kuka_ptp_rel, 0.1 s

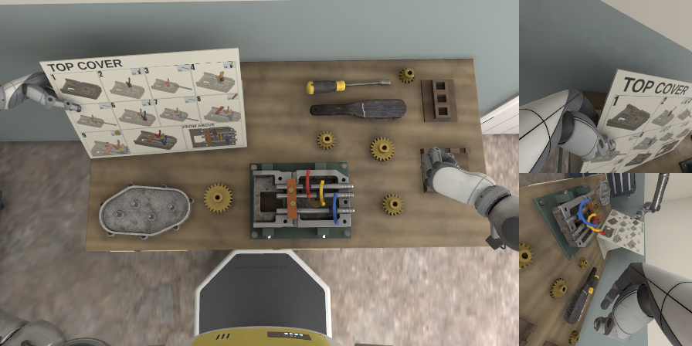R joints -18 47 20 120 -99 57 86, 459 -390 195, 71 -16 -68, 20 98 -2, 6, tips 16 35 134, 17 67 136, 7 47 80, -11 44 71. L joints 40 74 -48 76 130 -61 19, 602 430 163, -33 -80 -50, -87 6 49, 0, tips 17 -43 134, 18 -56 134, 6 -55 134, -12 -54 131. Torso joints 817. Base. Camera 273 -6 1051, 18 1 -98, -1 -100 -1

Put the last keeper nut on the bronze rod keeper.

R: GRIP(6.6)
L: PTP_REL {A1 -0.02, A2 0.02, A3 -0.19, A4 1.29, A5 -0.50, A6 0.94, A7 1.03}
